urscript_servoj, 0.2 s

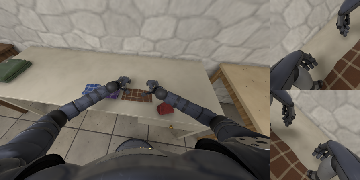R joints 24 39 -53 107 -4 -56 61, 554 -159 849, 31 2 -95, 95 8 31, 41, tips 15 19 125, 21 74 126, 4 74 125, -13 75 121, -27 77 110. L joints 42 26 -67 88 16 -38 39, 600 16 848, 27 -16 -95, -81 49 -31, 41, tips 15 -18 124, 21 -75 125, 4 -75 125, -13 -75 122, -27 -77 109. Torso joints 753. Base. Head -5 55. Camera 122 -6 1454, 57 -5 -82, -9 -100 0
servoj([0.4221, 0.6788, -0.9234, 1.8651, -0.0632, -0.9708, 1.0635]) # right
rq_move(147) # right
set_thumb([0.015, 0.019, 0.125]) # right
set_index([0.021, 0.074, 0.126]) # right
set_middle([0.004, 0.074, 0.125]) # right
set_ring([-0.013, 0.075, 0.121]) # right
set_little([-0.027, 0.077, 0.110]) # right
servoj([0.7292, 0.4550, -1.1624, 1.5420, 0.2856, -0.6685, 0.6873]) # left
rq_move(145) # left
set_thumb([0.015, -0.018, 0.124]) # left
set_index([0.021, -0.075, 0.125]) # left
set_middle([0.004, -0.075, 0.125]) # left
set_ring([-0.013, -0.075, 0.122]) # left
set_little([-0.027, -0.077, 0.109]) # left
set_torso([0.753])
set_base([0.000, 0.000, 0.0000])
set_head([-0.0875, 0.9593])

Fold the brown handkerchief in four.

set_thumb([0.015, 0.018, 0.125]) # right
set_little([-0.027, 0.077, 0.109]) # right
servoj([0.7278, 0.4562, -1.1623, 1.5448, 0.2856, -0.6695, 0.6880]) # left
rq_move(146) # left
set_index([0.021, -0.074, 0.125]) # left
set_little([-0.027, -0.076, 0.109]) # left
set_base([0.000, 0.000, 0.0003])
